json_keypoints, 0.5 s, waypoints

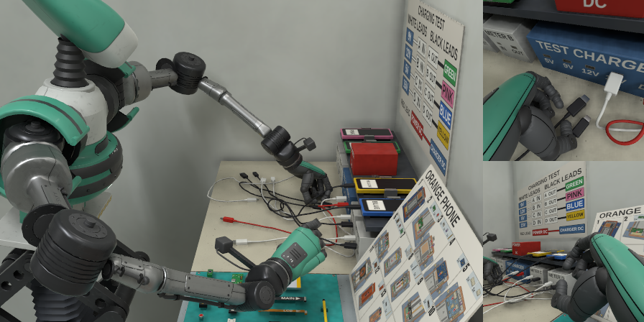R 534 -112 124, 14 90 -41, 70 20 69, 6, tips 17 31 106, 18 62 108, 6 43 74, -10 40 66, -21 39 60. L 590 317 -2, 19 -34 -92, -69 -71 12, 10, tips 18 -29 106, 18 -64 107, 7 -43 74, -10 -40 66, -22 -39 60. Base. Camera 503 -1185 714, -8 93 -36, 100 8 -2
{"right": {"points": [516.8, -219.7, 173.4, 525.0, -114.6, 114.6, 543.4, -109.2, 132.7], "thumb": [17.5, 31.4, 106.4], "index": [18.4, 62.3, 107.7], "middle": [6.3, 43.3, 74.3], "ring": [-9.6, 40.1, 66.4], "little": [-20.8, 39.1, 59.7]}, "left": {"points": [567.1, 357.6, 108.4, 579.6, 306.1, -0.3, 600.3, 327.3, -3.9], "thumb": [17.7, -28.8, 106.0], "index": [17.9, -64.3, 107.2], "middle": [6.5, -43.1, 73.7], "ring": [-10.0, -40.2, 66.1], "little": [-21.6, -39.3, 59.6]}, "base": [0.0, 0.0, 0.000]}

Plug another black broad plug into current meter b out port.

{"right": {"points": [517.2, -219.9, 173.0, 525.3, -114.8, 114.2, 543.9, -109.4, 132.4], "index": [18.3, 62.4, 107.7], "middle": [6.2, 43.4, 74.9], "ring": [-9.7, 39.5, 66.0], "little": [-20.6, 39.1, 59.7]}, "left": {"points": [566.8, 357.3, 104.8, 579.3, 305.8, -3.9, 599.8, 326.8, -7.5], "thumb": [17.7, -29.8, 106.9], "index": [18.0, -63.8, 108.6], "middle": [5.7, -43.2, 73.8], "ring": [-10.0, -40.2, 65.7], "little": [-21.4, -39.4, 59.7]}, "base": [-0.1, 0.0, 0.000]}
